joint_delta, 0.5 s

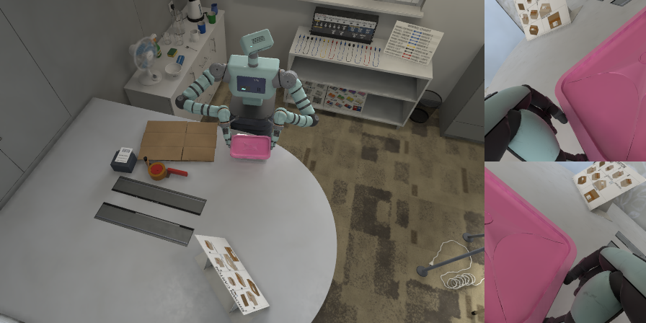R joints 62 52 -63 125 71 -93 111, 426 -81 1146, -1 18 -98, 100 9 1, 30, tips 10 10 104, 11 70 105, 5 37 61. L joints 27 42 -22 134 76 -123 103, 403 182 1149, 1 -17 -99, -100 -9 0, 28, tips 11 -12 104, 12 -69 105, 5 -37 61. Torso joints 435. Base. Camera 1660 230 2758, -56 -11 -82, -16 99 -2

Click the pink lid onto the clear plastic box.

R534504497488542469493501t502499500i501500500m500500500 L535519491490539465519503t502503501i501499501m500500500 B500500500
